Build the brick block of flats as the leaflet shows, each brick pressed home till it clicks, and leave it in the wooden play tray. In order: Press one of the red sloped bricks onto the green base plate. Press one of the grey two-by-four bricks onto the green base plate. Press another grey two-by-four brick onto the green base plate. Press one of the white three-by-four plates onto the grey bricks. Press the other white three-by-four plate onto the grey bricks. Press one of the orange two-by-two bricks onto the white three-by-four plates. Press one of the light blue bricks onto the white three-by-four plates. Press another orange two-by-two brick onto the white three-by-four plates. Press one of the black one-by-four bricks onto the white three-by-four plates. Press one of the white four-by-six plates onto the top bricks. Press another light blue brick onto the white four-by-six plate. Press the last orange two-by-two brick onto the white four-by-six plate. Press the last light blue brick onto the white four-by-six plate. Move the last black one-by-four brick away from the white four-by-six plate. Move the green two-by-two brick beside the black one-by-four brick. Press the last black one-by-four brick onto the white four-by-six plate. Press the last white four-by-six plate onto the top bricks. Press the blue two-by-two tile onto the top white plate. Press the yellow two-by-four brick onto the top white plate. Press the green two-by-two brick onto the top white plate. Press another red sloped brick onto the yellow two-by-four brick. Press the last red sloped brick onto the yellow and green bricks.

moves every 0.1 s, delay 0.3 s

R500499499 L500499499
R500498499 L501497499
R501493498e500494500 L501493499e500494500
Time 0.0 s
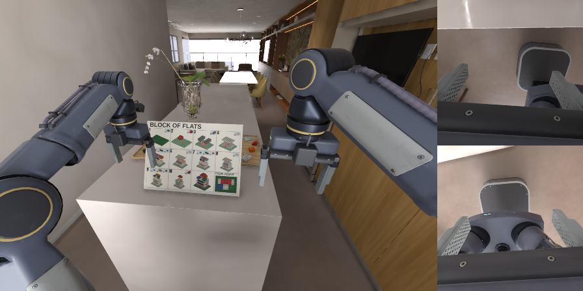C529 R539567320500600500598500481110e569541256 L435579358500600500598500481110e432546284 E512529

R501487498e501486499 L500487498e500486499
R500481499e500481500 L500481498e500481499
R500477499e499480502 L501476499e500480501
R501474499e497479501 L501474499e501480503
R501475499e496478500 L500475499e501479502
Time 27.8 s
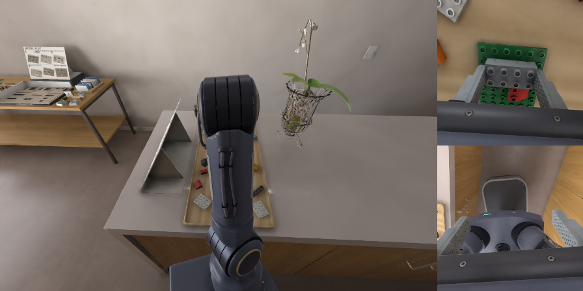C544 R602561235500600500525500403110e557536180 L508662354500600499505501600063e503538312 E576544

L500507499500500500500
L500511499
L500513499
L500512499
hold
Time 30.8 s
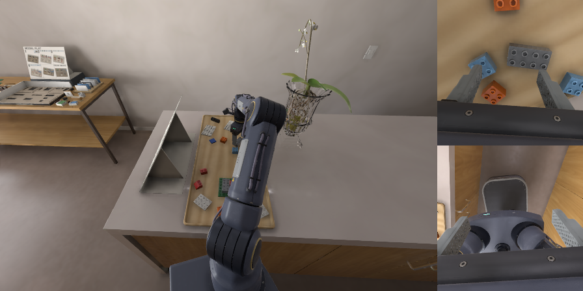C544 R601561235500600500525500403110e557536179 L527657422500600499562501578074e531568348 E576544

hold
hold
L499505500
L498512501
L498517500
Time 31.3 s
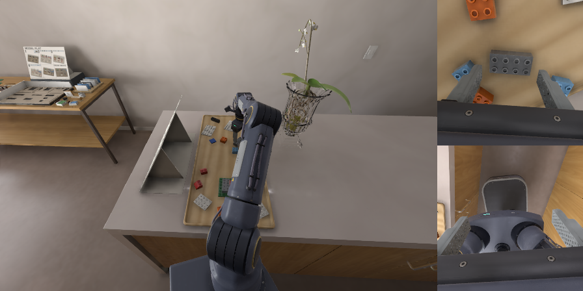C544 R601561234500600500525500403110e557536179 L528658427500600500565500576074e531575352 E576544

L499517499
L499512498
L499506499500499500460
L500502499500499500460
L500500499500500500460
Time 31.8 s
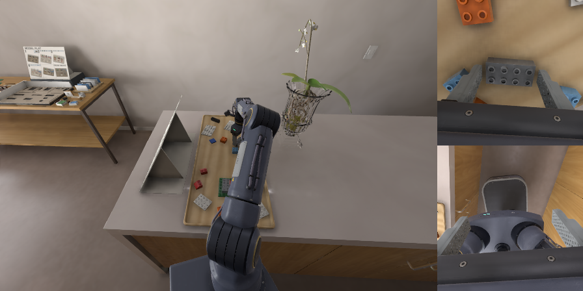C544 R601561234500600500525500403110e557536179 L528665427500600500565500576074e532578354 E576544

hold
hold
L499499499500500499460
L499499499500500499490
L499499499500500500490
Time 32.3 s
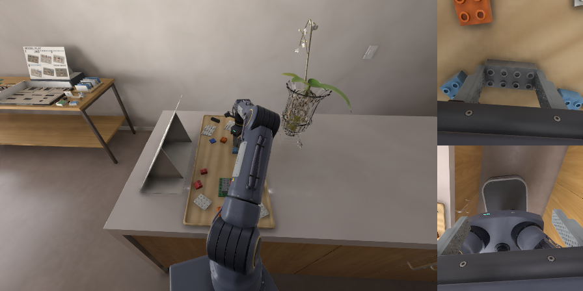C544 R601561234500600500525500403110e557536179 L528667428500600500564500577063e532579355 E576544

L499499499500500500490
hold
L499497499501500500500
L499486498
L500475496
L499474482500496500500
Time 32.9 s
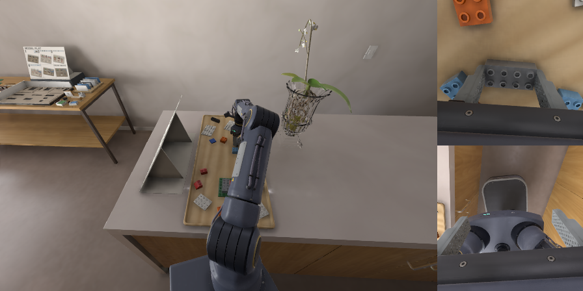C544 R601561234500600500525500403110e557536179 L528667428500600500564500577063e532579355 E576544

L497480466500492500500
L496486454500489500500
L496490445499487500500
L496493442499486500500
L495495441499485500500
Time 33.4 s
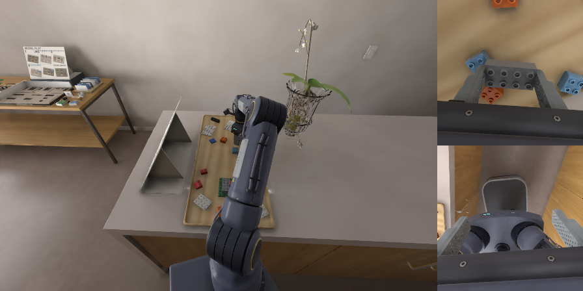C544 R601561234500600500525500403110e557536179 L527657420500600501559499580063e532568347 E576544

L495497440499485500500
L496499441499486501500
L496500442500486501500
L495501443500486500500
L495502444499486500500
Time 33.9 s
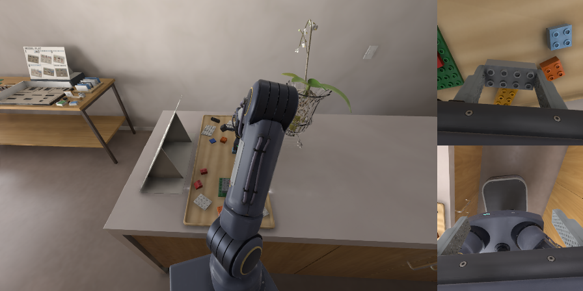C544 R601561235500600500525500403110e557536179 L525654386501600500533500594063e526547327 E576544

L496504451499487500500
L498507463500491500500
L498508475500494500500
L499504487
hold
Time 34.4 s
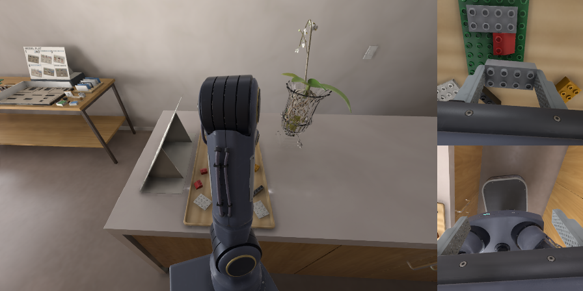C544 R602561235500600500525500403110e557536180 L524656357500600500509500600063e505538312 E576544

hold
hold
L500502499
L500506499
L500509499499500500500
L500510500
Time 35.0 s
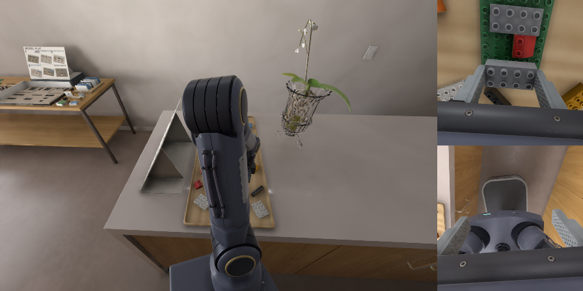C544 R602561235500600500525500403110e557536180 L524658353500600500505500600063e499538310 E576544

L499509500
L498507499
L498505499
L499505499
L500508499
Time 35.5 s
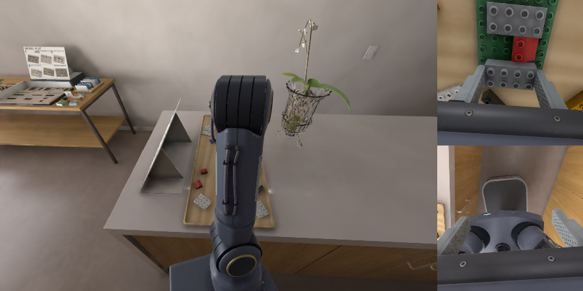C544 R602561235500600500525500403110e557536180 L524662353500600499505501600063e510538313 E576544

L500513499
L500512499
hold
hold
hold
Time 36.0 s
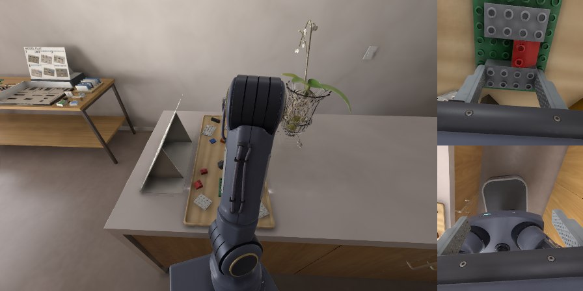C544 R602562235500600500525500403110e557536180 L524665353500600499505501600063e516539316 E576544

L500505499
L500500499500500500510
L500499499500500500508
Le504499499
hold
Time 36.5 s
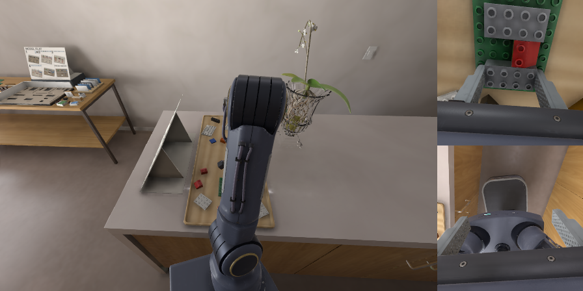C544 R602562235500600500525500403110e557536180 L524665354500600499505501600063e516539316 E576544

L499497499
L499487499
L497478497500498500503
L485481492500491500500
L471488488500482500500
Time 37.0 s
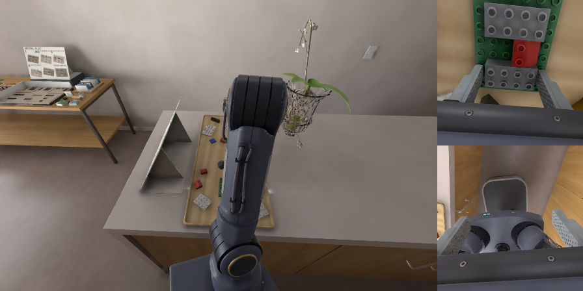C544 R602561235500600500525500403110e557536180 L524665353500600499505501600071e515539314 E576544

L460493484500473500500
L454495481500468501500
L452497479500466501500
L454499480500467501500e480502464
L455500482500468500500
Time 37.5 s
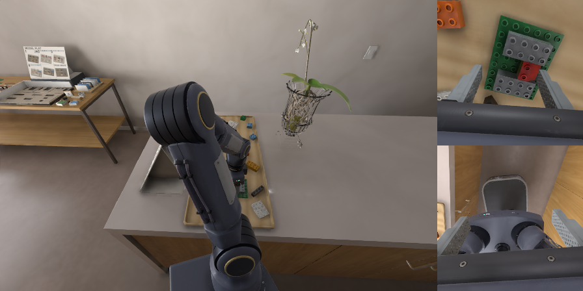C544 R602561235500600500525500403110e557536180 L513657348501600499480501598074e482540305 E576544

L460502485500472500500e502497477
L469503487500478501500e512493487
L480503490500487501500e511495494
L491502494500494501500
hold
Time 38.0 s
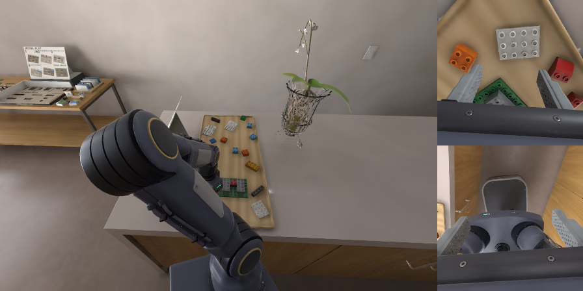C544 R602561235500600500525500403110e557536180 L488657339501600500427501569074e473541287 E576544

hold
L499500500
hold
hold
hold
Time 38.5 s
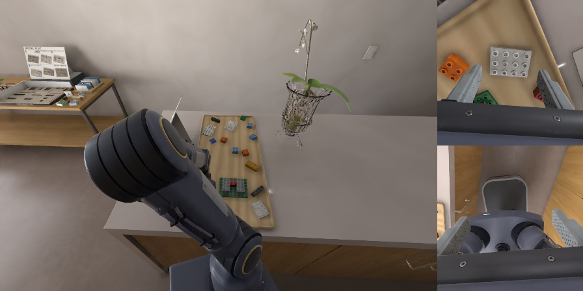C544 R602561235500600500525500403110e557536180 L483658336500600500419500559074e476540285 E576544

hold
L501500500
hold
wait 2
L500506499
L501514499
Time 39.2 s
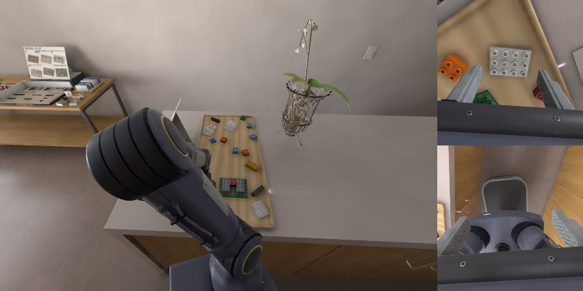C544 R602561235500600500525500403110e557536180 L483658336500600500419500559074e476540286 E576544

L501521500
L500522500
L499515500
L500506499500500500460
L500502499500500500460
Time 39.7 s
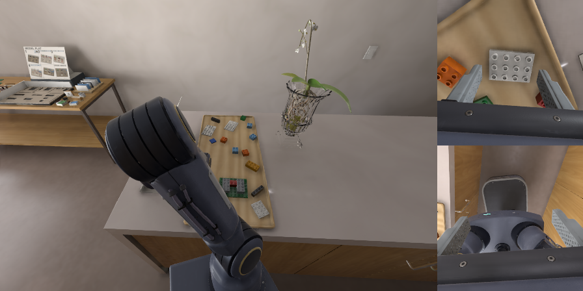C544 R602561235500600500525500403110e557536180 L483664336500600500419500559074e479539294 E576544

L499500499500500500460
hold
L500500499500500500490
L500500499500500500490
L500499499500500500490
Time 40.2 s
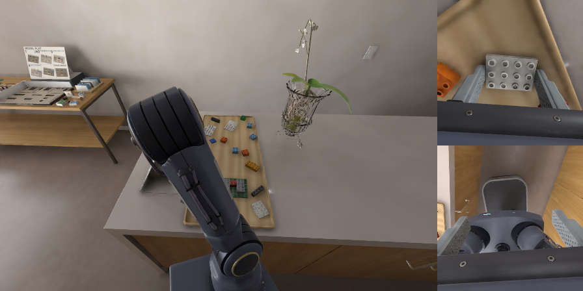C544 R602561235500600500525500403110e557536180 L483668336500600500419500559063e481540301 E576544

hold
hold
hold
L500498500
L500488500e494498482
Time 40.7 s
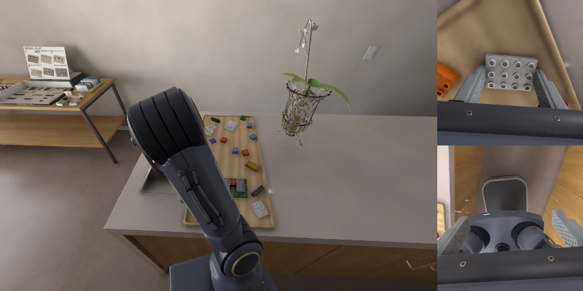C544 R602561235500600500525500403110e557536180 L483668336500600500419500559063e481540301 E576544

L501478500500501499500e491498468
L506477503500508500500e492499474
L515481510500517500500
L524487516500525500500
L530490519500531499500
L532492520500534499500
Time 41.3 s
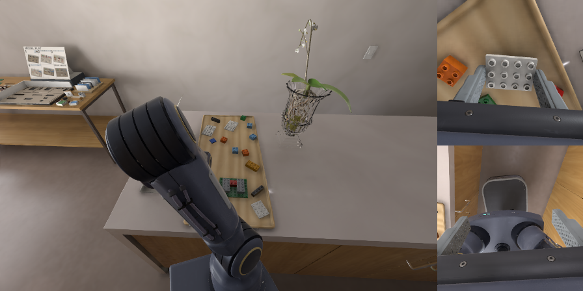C544 R602561235500600500525500403110e557536180 L485661337500600500423500563063e478539291 E576544

L531495520500534500500e501504523
L530498519500531500500e506503525
L527500518501528499500e512501524
L520504513501522499500e516499521
L513507508500515500500
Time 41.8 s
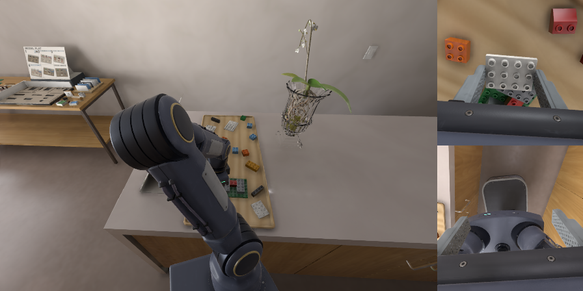C544 R602561235500600500525500403110e557536180 L500656347499600499470500595063e477541298 E576544

L506505503500507500500
hold
hold
L499499499
hold
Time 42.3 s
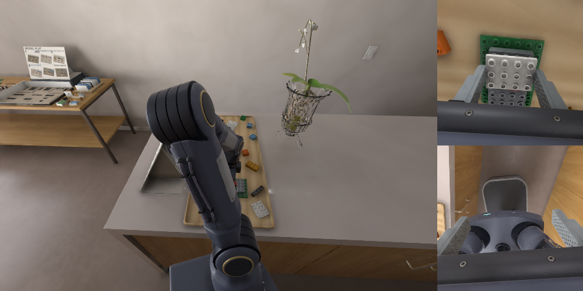C544 R602561235500600500525500403110e557536179 L510658354500600500505500600063e485540309 E576544

L500503499
L500507499
L500507499
L499505499
L499505499
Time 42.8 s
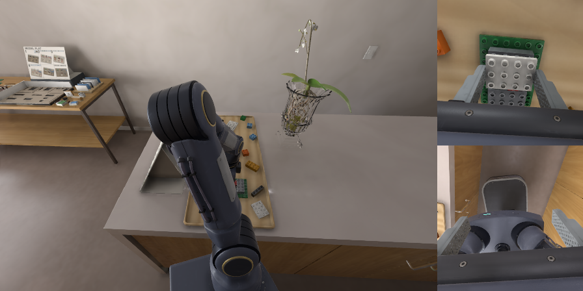C544 R602561235500600500525500403110e557536180 L510659354500600500505500600063e486540309 E576544

L500506499
L499510499
L499513499
L499511499
L499510499
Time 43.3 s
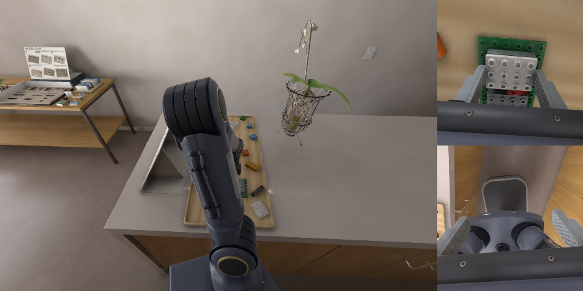C544 R602562235500600500525500403110e557536180 L510661355499600500505500600063e491540313 E576544

hold
hold
L499504499
L499500499500500499510e507497496
L499500499500500499507
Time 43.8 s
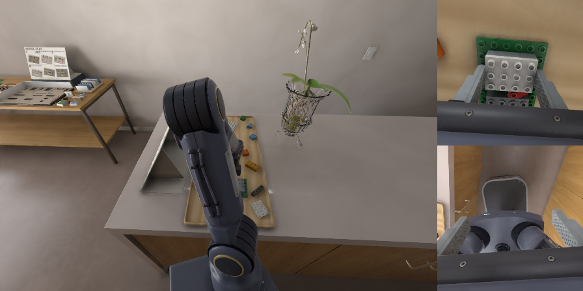C544 R602562235500600500525500403110e557536181 L510663355499600500505500600063e490541315 E576544

hold
hold
L500498499
L500493499e503496493
L500488499501502500504e502495489
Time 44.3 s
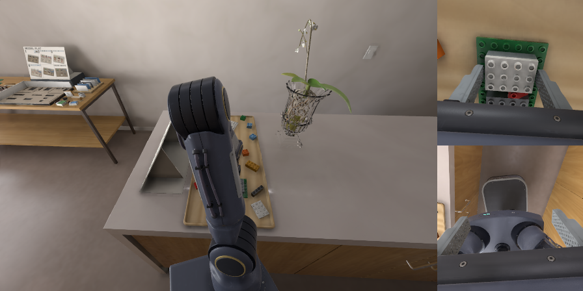C544 R602561235500600500525500403110e557536180 L510663354500600500505500600070e492540313 E576544

L503486495500511500500e487498488
L508486491500522500500e472503489
L512489489500531500500e471506492
L514492487500537500500
L515494486500539500500
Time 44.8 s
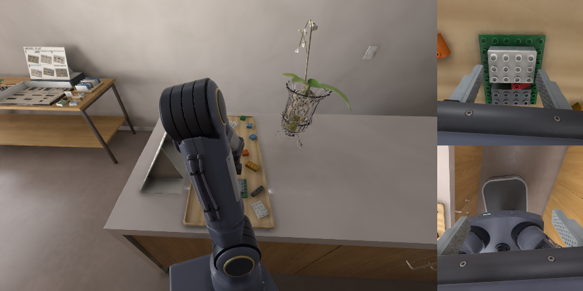C544 R602562235500600500525500403110e557536180 L511658353500600500517500599070e490539309 E576544

L516495486500540500500
L516497486500538500500e486508505
L516498485500539500500e487509508
L516498485500539500500
L516498486500539500500
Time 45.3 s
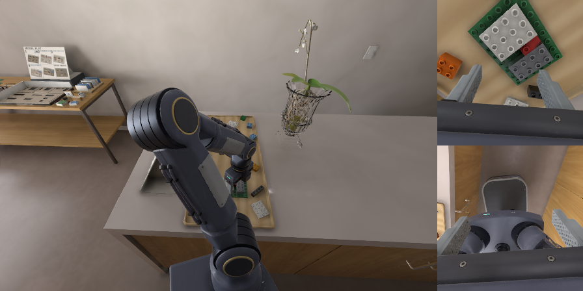C544 R602561235500600500525500403110e557536180 L520654346500600500578500563074e478543307 E576544

L517499488499539500500e498506513
L518500489499539500500
L519500491500540499500
L518501491500539499500
L519502489500539500500e512501515
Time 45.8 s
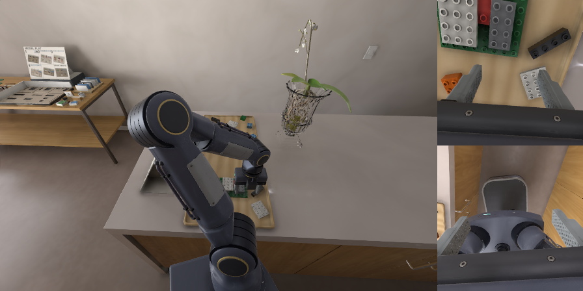C544 R602561235500600500525500403110e557536180 L529654339500600500600500492074e474546312 E576544

L519502488500538500500e513501515
L516503487500537500500e513501513
L511505486500533500500
L505506485500524499500
L500506486500515500500
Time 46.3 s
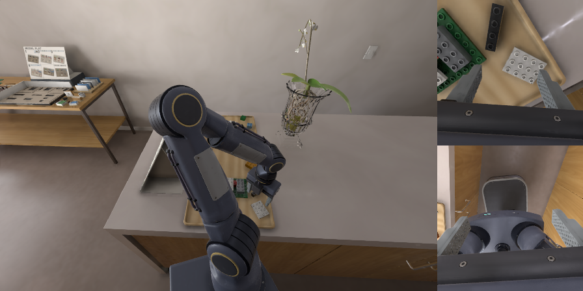C544 R602561235500600500525500403110e557536180 L539655335500600500573500431074e479547320 E576544

L499503492500506500500
hold
hold
L499507499500500500500
L499514498e519494501
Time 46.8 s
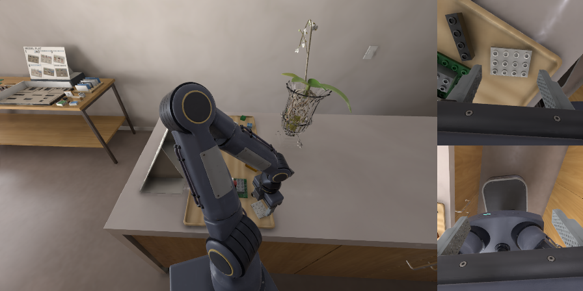C544 R602561235500600500525500403110e557536180 L542658328500600500541500409074e484547322 E576544

L500518498e518500510
L500521499
L499516499
L499508499500500499460
L499503499500500500460
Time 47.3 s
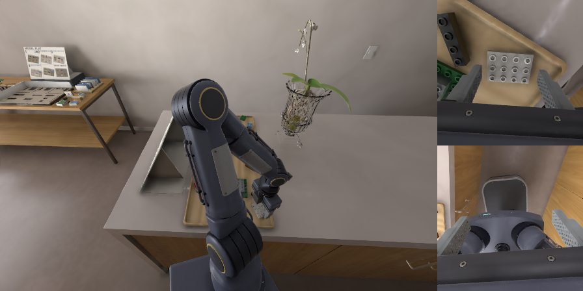C544 R602561235500600500525500403110e557536180 L542663328500600500540500409074e490546324 E576544

L499501499500500500460
hold
L499499499501500500460
L499499499500500500490
L499499499500500500490
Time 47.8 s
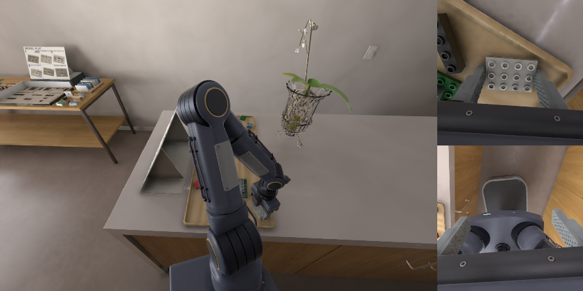C544 R602561235500600500525500403110e557536180 L542668328500600500540499409063e491549330 E576544

L499499500500500500490
hold
hold
L500499499
L500494499
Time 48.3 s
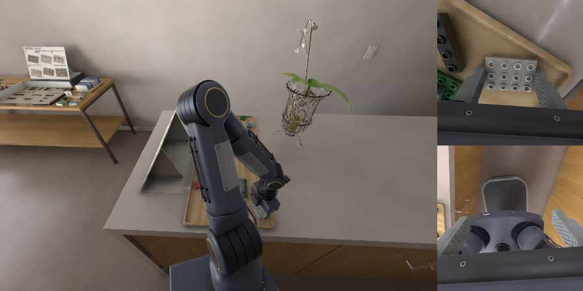C544 R602561235500600500525500403110e557536180 L542668328500600500540500409063e491549330 E576544

L499487499e505483476
L499484499
L499483501500501500500e499487476
L495484512500505500500e479502493
L487484525500510500500
L475486532500516500500
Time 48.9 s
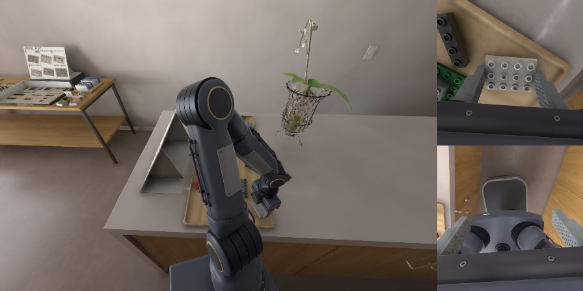C544 R602561235500600500525500403110e557536180 L542664328500600500540500409063e493544322 E576544

L465488534501521500500
L464493536501521500500
L470499533500518501500e469523502
L478504525500514501500e481518505
L488508515501509501500
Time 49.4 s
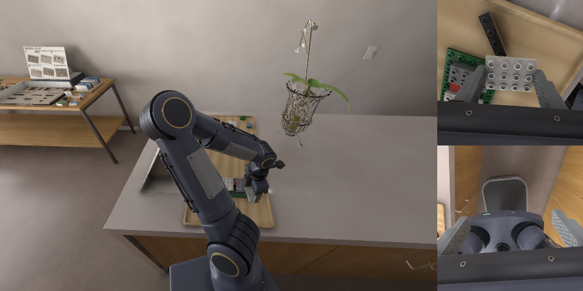C544 R602561235500600500525500403110e557536179 L532656341501600500517499401063e470553321 E576544

L494506507501505501500
hold
hold
hold
L500499499
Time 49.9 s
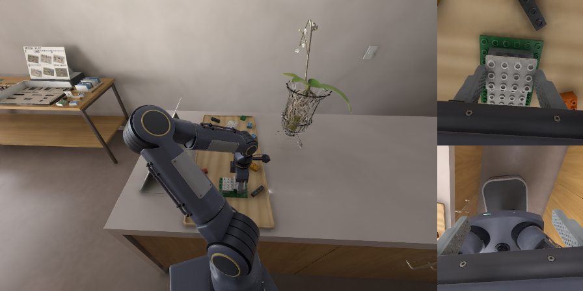C544 R602561235500600500525500403110e557536179 L522657353500600500495500400063e461561323 E576544

hold
L500498499
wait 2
L500500499
L500505499
L500510499
L500507499
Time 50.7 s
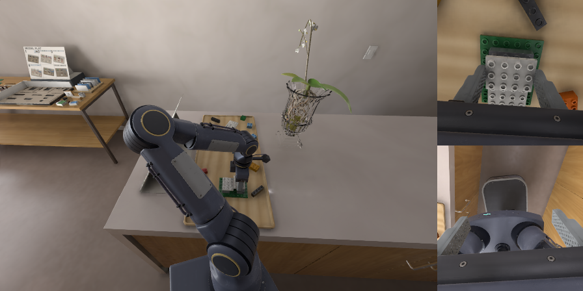C544 R602561235500600500525500403110e557536180 L522657353500600500495500400063e461561323 E576544

L499502499
L499501499
L499502499
L500504499
L500506499
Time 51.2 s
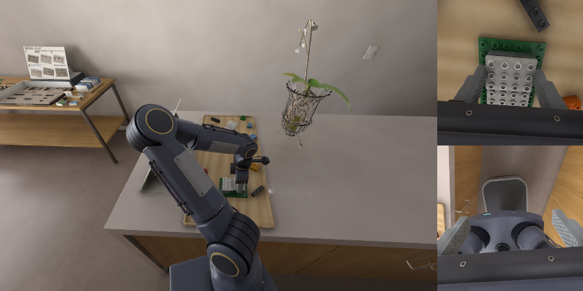C544 R602561235500600500525500403110e557536179 L522660353500600500495500400063e462561324 E576544

L500511499
L500514499
L500512498
hold
hold
